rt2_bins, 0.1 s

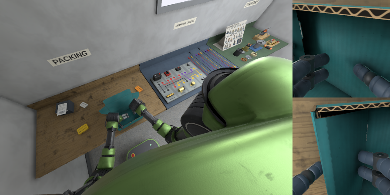R 438 -128 49, 17 21 -96, -7 98 21, 44, tips 0 -31 145, 12 30 146, -12 30 146. L 435 1 33, 19 -56 -81, 4 83 -56, 33, tips 0 25 146, 12 -24 146, -12 -24 146. Base. Camera 88 -32 920, 44 -24 -87, -48 -88 0

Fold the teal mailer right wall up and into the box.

0 128 128 126 123 126 127 182 128 129 128 128 127 128 128 128 128 128 128 128 128 128 128 145 128 128 128 128 128 128 128 128 128 128 128 128
